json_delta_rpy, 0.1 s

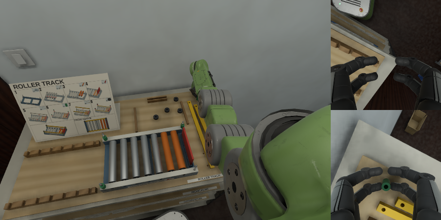R 619 -524 903, 6 -25 -97, -98 -22 0, 8, tips 18 -13 130, 18 11 129, -18 15 131, -18 -15 131. L 382 503 1030, 0 0 -100, -23 97 0, 32, tips 19 24 131, 18 -23 131, -18 -24 131, -18 24 130. Base. Head -26 52. Camera 102 -33 1643, 55 -27 -79, -44 -90 0

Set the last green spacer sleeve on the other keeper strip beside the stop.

{"right": {"position": {"x": -0.3, "y": -0.3, "z": 5.4}, "grip": 0.09}, "left": {"grip": 0.26}}
